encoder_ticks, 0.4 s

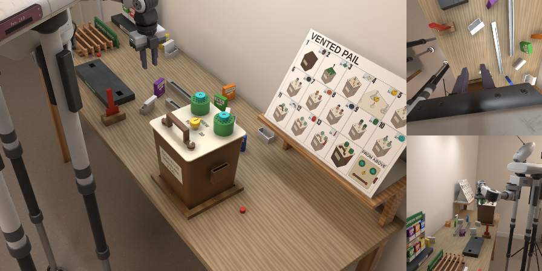R joints -43 93 76 140 77 96 18, 512 -139 275, 0 -1 -100, 90 -44 0, 28. Torso joints 682. Base. Camera -576 -954 1117, 66 37 -65, 50 -87 1
1556,3107,2914,3639,2928,3139,2257,28,682,0,0,2048

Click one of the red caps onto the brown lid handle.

1370,3069,2981,3574,3010,3135,2516,29,682,0,0,2048
